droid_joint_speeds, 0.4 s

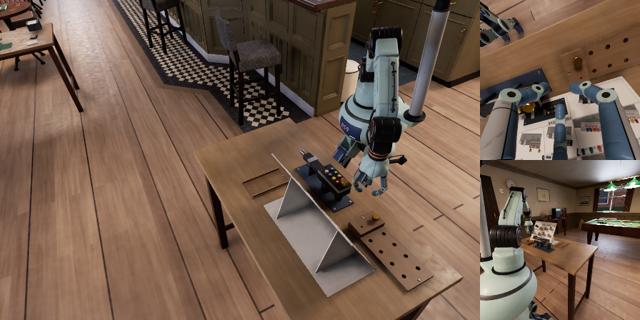R joints -47 39 73 -6 63 12, 407 438 165, 0 0 -100, 80 60 0, 37, tips 0 -27 146, 23 13 147, -23 14 146. Torso joints 277. Base. Camera 1092 913 1003, -30 -68 -67, -88 47 -8

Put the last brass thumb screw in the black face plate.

[-0.07, 0.11, -0.16, 0.00, 0.06, -1.68, 0.74, 0.000, 0.000, 0.000, 0.000, 0.000, 0.000, 0.000, 0.000, 0.000, 0.000, 0.000, 0.000, 0.000]
